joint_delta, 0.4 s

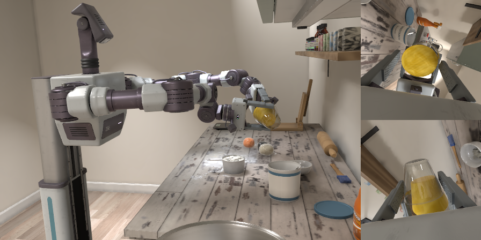R joints 92 -3 -95 85 -62 -79 -97, 701 95 235, 99 2 -13, -13 28 -95, 80. L joints 89 45 -82 71 -38 41 -23, 682 138 245, 28 -89 -35, 11 -33 94, 97. Torso joints 740. Camera 704 -1182 470, -25 95 -18, 97 25 -5

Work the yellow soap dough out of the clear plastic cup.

R500500500500500499500494 L514485490488486497503500
